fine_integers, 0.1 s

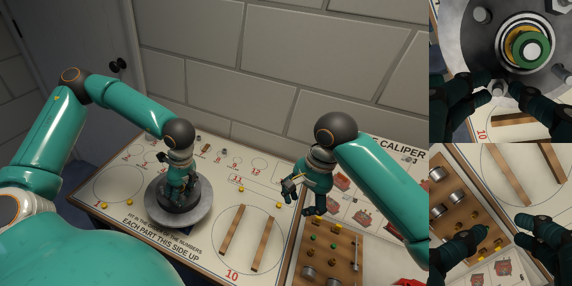R 423 -267 210, -1 0 -100, 55 84 -1, 28, tips 0 -23 145, 12 22 146, -12 22 146. L 361 32 133, 0 1 -100, 97 -23 0, 17, tips 0 17 146, 12 -17 147, -12 -17 147. Base. Camera 24 -195 710, 68 28 -67, 42 -91 5
42347,-26662,21018,-8974,-30062,68,2794,0,-2280,14529,1152,2247,14645,-1151,2201,14632,36069,3200,13284,-24581,-19461,-22,1658,0,1673,14559,1152,-1734,14658,-1152,-1655,14692,0,0,0

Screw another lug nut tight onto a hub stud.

42350,-26654,21057,-8975,-30068,63,2831,0,-2208,14544,1152,2184,14588,-1151,2193,14624,36073,3398,13084,-19679,-24405,1,1268,0,1514,14530,1152,-1634,14558,-1151,-1455,14592,-1,3,0
